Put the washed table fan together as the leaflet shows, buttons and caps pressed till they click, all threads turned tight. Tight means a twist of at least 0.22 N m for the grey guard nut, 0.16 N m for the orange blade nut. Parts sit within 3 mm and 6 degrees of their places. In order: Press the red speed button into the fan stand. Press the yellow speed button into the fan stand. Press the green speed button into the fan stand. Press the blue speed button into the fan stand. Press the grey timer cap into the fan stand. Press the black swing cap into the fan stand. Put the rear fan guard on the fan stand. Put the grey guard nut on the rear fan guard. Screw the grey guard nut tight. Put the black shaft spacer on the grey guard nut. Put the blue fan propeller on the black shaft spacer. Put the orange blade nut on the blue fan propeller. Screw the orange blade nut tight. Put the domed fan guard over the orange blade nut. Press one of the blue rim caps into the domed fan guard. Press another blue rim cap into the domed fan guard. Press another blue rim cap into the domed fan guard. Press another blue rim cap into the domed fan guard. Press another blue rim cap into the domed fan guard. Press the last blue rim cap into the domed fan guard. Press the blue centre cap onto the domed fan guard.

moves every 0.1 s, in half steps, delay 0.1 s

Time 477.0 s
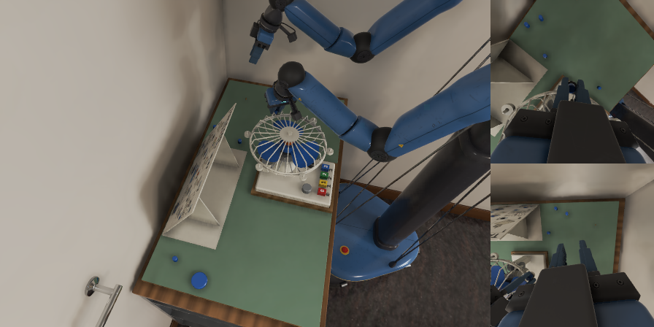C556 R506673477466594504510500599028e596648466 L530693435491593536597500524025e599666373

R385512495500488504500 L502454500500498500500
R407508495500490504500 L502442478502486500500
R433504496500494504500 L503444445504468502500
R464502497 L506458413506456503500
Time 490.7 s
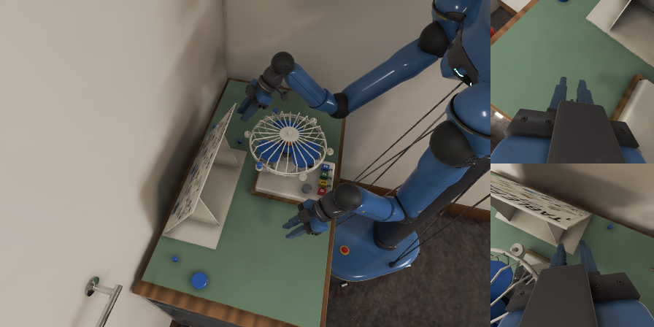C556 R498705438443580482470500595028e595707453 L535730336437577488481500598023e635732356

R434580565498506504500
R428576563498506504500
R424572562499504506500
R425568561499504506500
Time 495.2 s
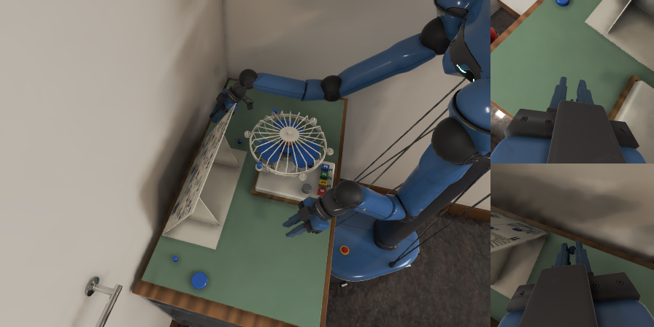C556 R471732463436576484476500597015e588694465 L535724336437577488481500598023e635727356

R502450500e500460500 L502450500e494460499
R500456500e500460500 L500456500e498460500
R500460500e500460500 L500458500e498460500
R500460500e500460500 L500458500e500460500
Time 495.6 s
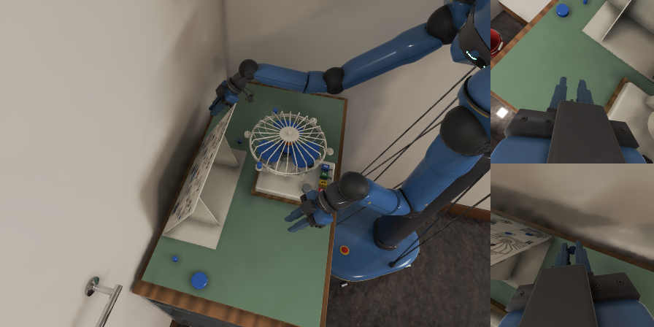C556 R471723463436576484476500597015e588687465 L535715336437577488481500598023e634720356

R500458500e500460500 L500458500e500460500
R500460500e500460500 L500460500e500460500
R500462500e500460500 L500462500e502460500
R500462500e500460500 L500464500e504460500
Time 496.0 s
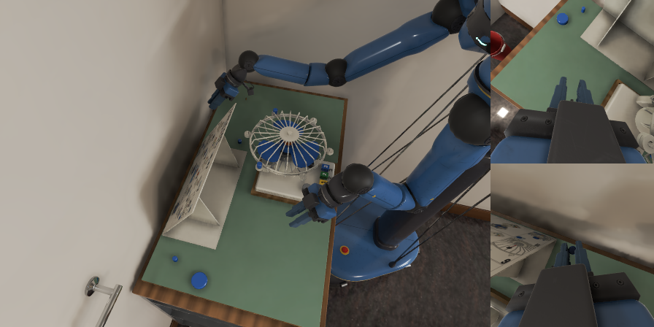C556 R471714463436576484476500597015e587678465 L535706336437577488481500598023e634711355

R500468500e502462500 L500468500e508460501
R500480500e502470500 L500478500e510466503
hold
hold
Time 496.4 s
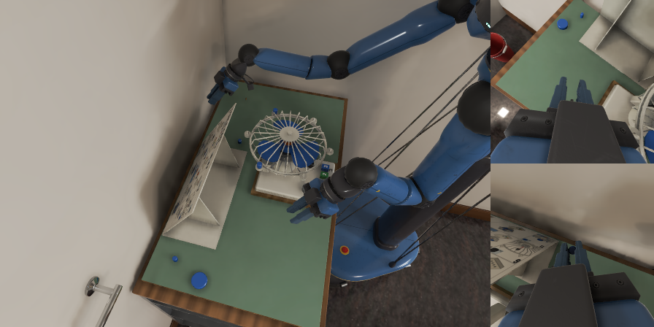C556 R471708463436576484476500597015e588670465 L535700336437577488481500598023e635703356

hold
L500498500
hold
R512494497
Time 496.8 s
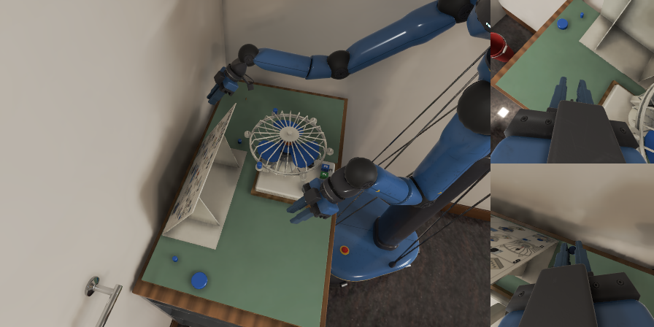C556 R471708463436576484476500597015e588670465 L535700336437577488481500598023e635703356

R533488491500498500500
R559482482500494500500
R586476474500490500500
R603470468500486498500
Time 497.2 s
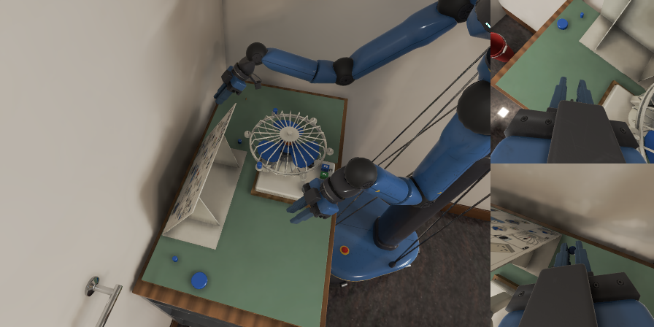C556 R483705460437575482472500596015e597680463 L535700336437577488481500598023e635703356

R609468465500482498500
R611470465500480498500
R611470465498480498500
R609470463498478498500
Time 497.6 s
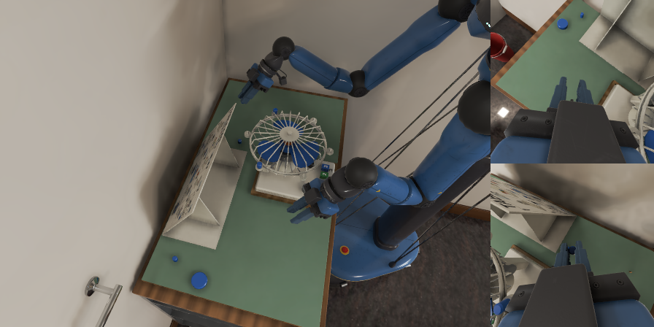C556 R505699453440576475461500592015e609689462 L535700336437577488481500598023e635702356

R609470459500478498500
R610468457500478498500
R608468458500478498500
R608468454500478498500
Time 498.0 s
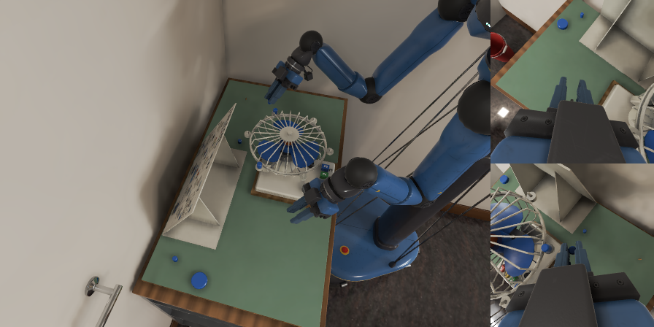C556 R529692444445576465447500585015e622696460 L535700336437577488481500598023e635702356

R606470450500478498500
R601474444498480500500
R594484437498484500500
R580494438500486500500
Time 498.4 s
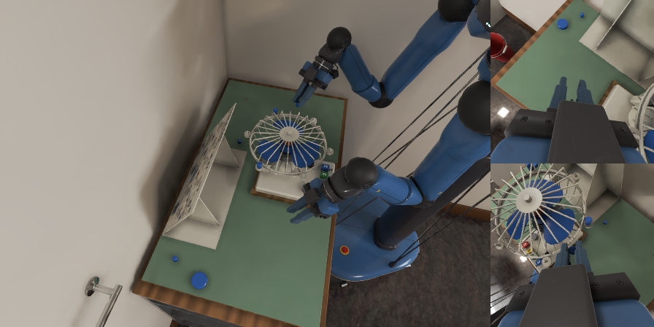C556 R554685431451576457434500575015e636700457 L535700336437577488481500598023e635702356

R555502449500490500500
R533506463498494500500
hold
R502502496
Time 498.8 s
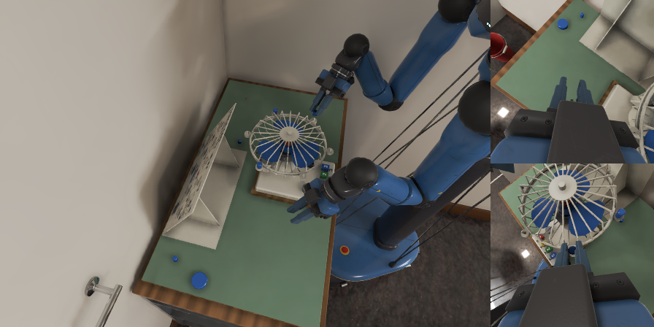C556 R563686423453576455431500572015e642702456 L535700336437577488481500598023e635702356

hold
R500500500
R502500500
R502506500
R502510500
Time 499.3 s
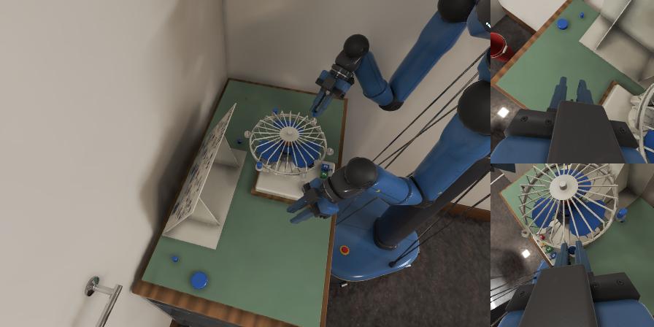C556 R563686423453575454431500572015e644702456 L535700336437577488481500598023e635702356

R502510500
R500510500
R500510500
R500510500
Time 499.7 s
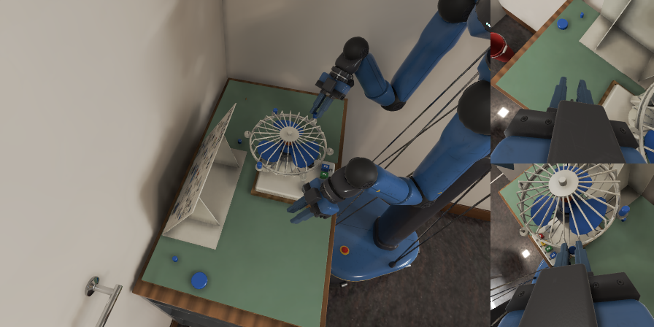C556 R563689423453575454431500572015e646702456 L535700336437577488481500598023e635702356

R500512500
R500512500
R500510500
R500510500
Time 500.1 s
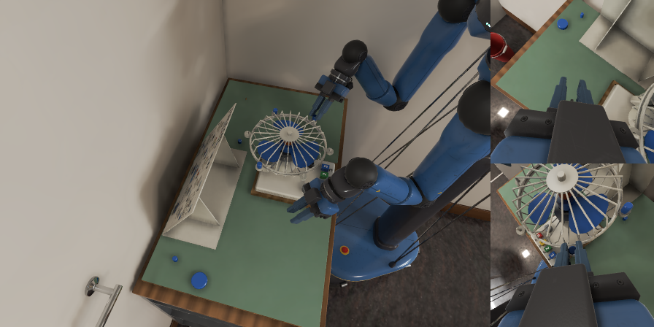C556 R563692423453575454431500572015e648702457 L535700336437577488481500598023e635702356

R502510500
R502514500
R502516500
hold
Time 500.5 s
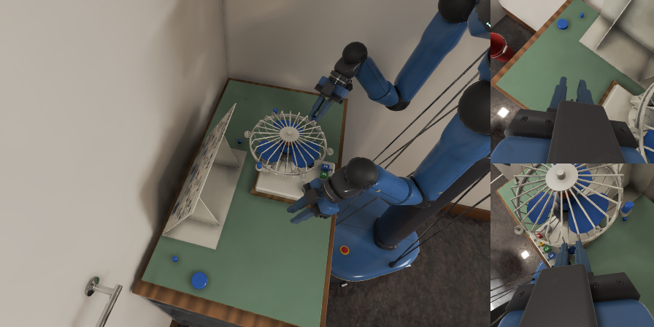C556 R563692423452574454431500572015e650702457 L535700336437577488481500598023e635702356

hold
R502508500
R502500500502500496510
R502500500502500498508
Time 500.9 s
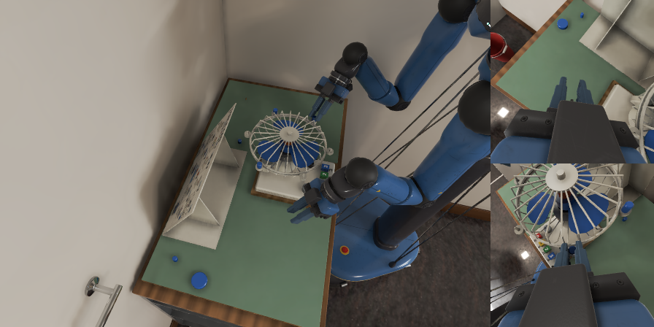C556 R563692423452575454431500572015e649702457 L535700336437577488481500598023e635703356

hold
R502498500
hold
hold
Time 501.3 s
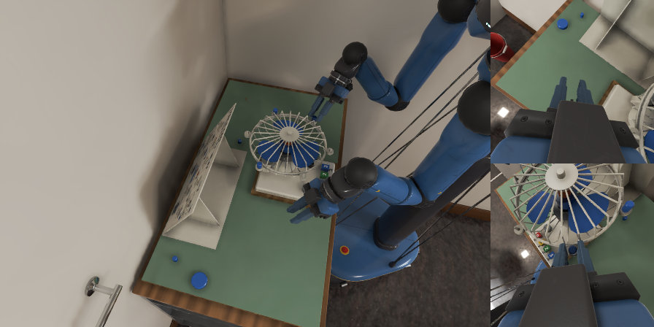C556 R563692423452575455431500572022e649702457 L535700336437577488481500598023e635703356

R498496500
R498474500
R498454504500500498505
R486456519502502498500
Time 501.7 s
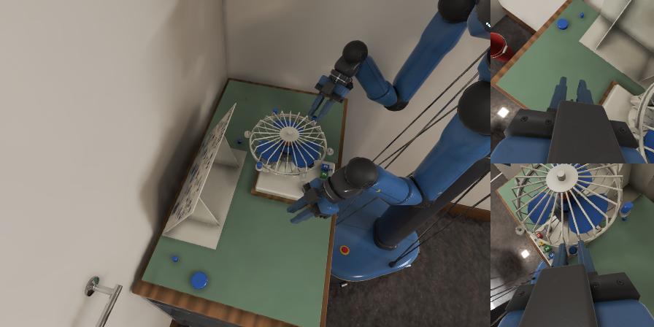C556 R563690423453575455431500572023e647702457 L535700336437577488481500598023e635703356

R469474537504504496500
R447508557503506494500
R429538573505508493500
R418556572507510493500
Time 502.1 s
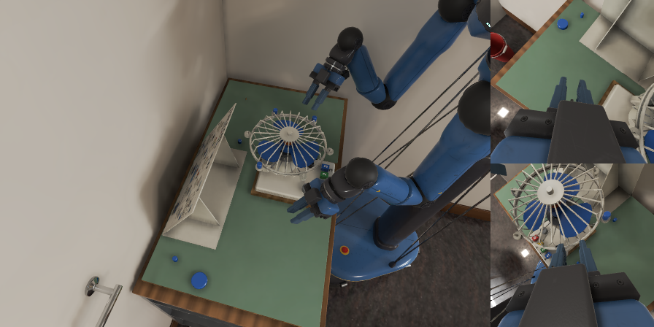C556 R554686433454578458433501574028e633700458 L535700336437577488481500598023e635703356

R413564561509510491500
R408568545509512491500
R402570529511514491500
R403574517513512489500
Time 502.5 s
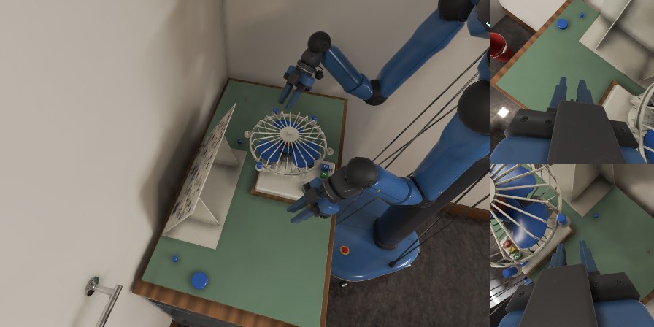C556 R537699444457583465438501579028e627697460 L535700336437577488481500598023e635702356

R407578511511512487500
R408584505511512487500
R411586496509512489500
R416584488507510491500
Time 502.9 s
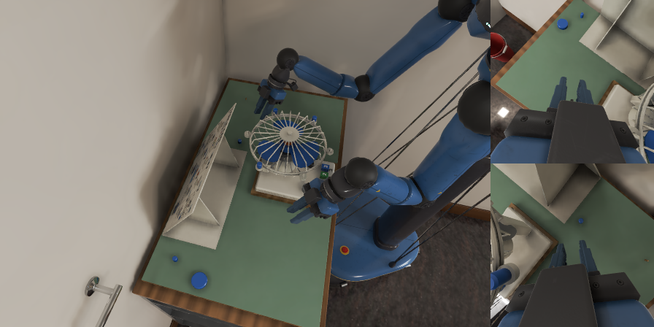C556 R516716447463590475446501584028e613691459 L535700336437577488481500598023e635702356

R424578483507508493500
R440562482504506496500
R458542484502504500500
R479520490
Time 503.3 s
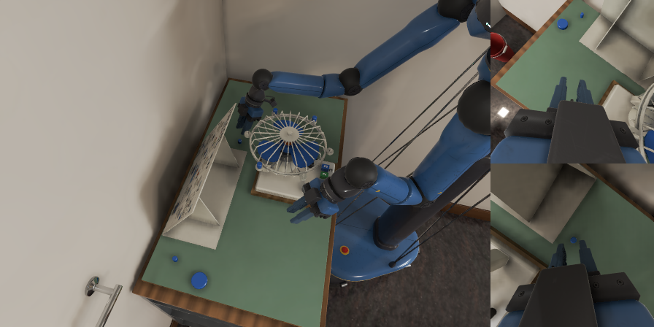C556 R498734444468593481451501587028e596679456 L535700336437577488481500598023e635702356

hold
hold
hold
hold
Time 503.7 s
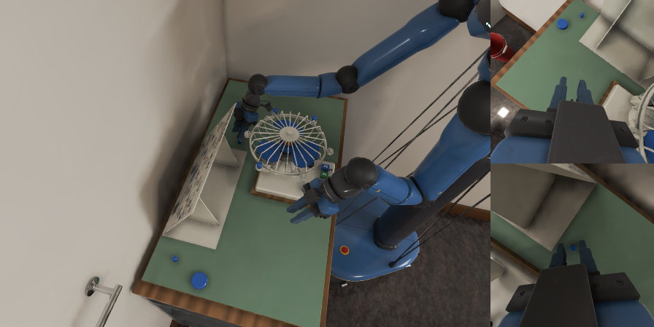C556 R497735443467593482452500587028e596679456 L535700336437577488481500598023e635702356

R502516498
R502532496
R502542498
R500544500
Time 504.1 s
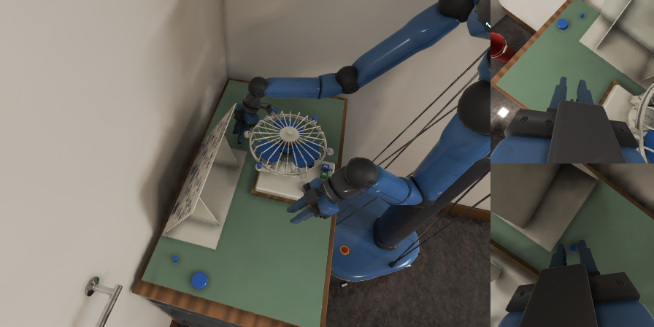C556 R497739442467593482452500587028e596679456 L535700336437577488481500598023e635703356

R500534500
R500518500500500500472
R502508500
hold
